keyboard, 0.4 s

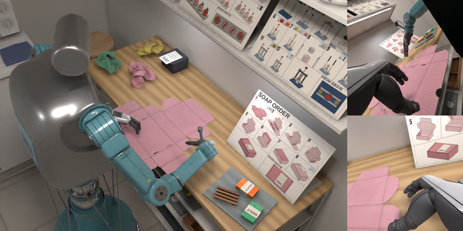R 134 1308 1095, -57 57 59, 82 45 36, 78, tips 15 0 125, 21 93 126, 4 92 125. L -174 1319 1165, 34 94 -5, -94 34 3, 56, tips 15 -9 125, 21 -81 125, 4 -80 125. Base. Camera 2170, 2 72 70, 100 -2 0

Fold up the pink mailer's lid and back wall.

R> d14 r2 w17 i8 e9 j10 x4 thumb 0 7 1 index 0 -3 0 middle 0 -2 0 L> a3 f20 s10 x13 thumb 0 -3 0 index 0 4 0 middle 0 3 0
